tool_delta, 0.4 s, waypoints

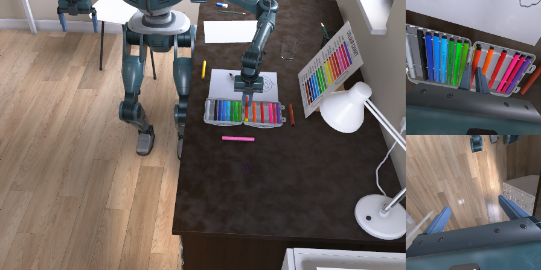R -464 873 1485, -1 100 1, 100 1 -6, 110. L 185 1137 1358, 0 100 0, 100 0 -7, 11. Base. Camera 1937, 0 70 72, 100 -1 0

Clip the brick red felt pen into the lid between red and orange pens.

R500499500499499500500 L500501521500500501496 B500500500
